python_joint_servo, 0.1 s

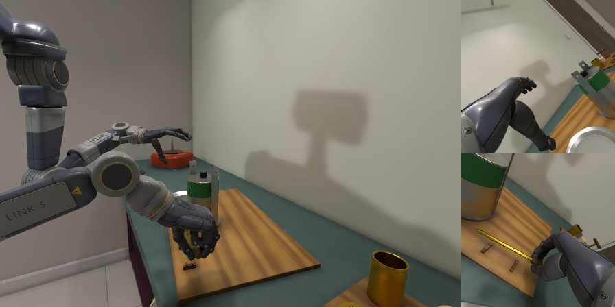R joints 30 0 -47 107 -4 -63 8, 466 -86 71, 13 5 -99, 98 18 13, 9, tips 14 34 124, 23 57 126, 6 58 125, -10 41 57, -22 41 51. L joints 81 2 -24 108 82 -82 -75, 429 336 213, 70 -23 -68, -60 33 -73, 96, tips 15 18 119, 21 -112 120, 4 -113 122, -13 -113 118, -28 -110 98. Torso joints 614. Base. Camera 427 -509 360, 24 95 -18, 97 -24 2
right.servo_j([0.519, 0.007, -0.824, 1.864, -0.070, -1.092, 0.140])
right.gripper.move(0.009)
right.move_thumb(0.014, 0.034, 0.124)
right.move_index(0.023, 0.057, 0.126)
right.move_middle(0.006, 0.058, 0.125)
right.move_ring(-0.010, 0.041, 0.057)
right.move_little(-0.022, 0.041, 0.051)
left.servo_j([1.413, 0.030, -0.411, 1.879, 1.432, -1.438, -1.311])
left.gripper.move(0.096)
left.move_thumb(0.015, 0.018, 0.119)
left.move_index(0.021, -0.112, 0.120)
left.move_middle(0.004, -0.113, 0.122)
left.move_ring(-0.013, -0.113, 0.118)
left.move_little(-0.028, -0.110, 0.098)
torso.move(0.614)
base.move(0.000, 0.000, 0.000)

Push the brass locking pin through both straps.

right.servo_j([0.547, -0.026, -0.787, 1.875, 0.040, -0.943, -0.021])
right.gripper.move(0.000)
right.move_thumb(0.018, 0.059, 0.114)
right.move_index(0.021, 0.042, 0.120)
right.move_middle(0.006, 0.048, 0.120)
right.move_ring(-0.010, 0.043, 0.056)
right.move_little(-0.021, 0.041, 0.052)
left.servo_j([1.412, 0.030, -0.411, 1.878, 1.431, -1.437, -1.311])
left.move_little(-0.028, -0.111, 0.098)
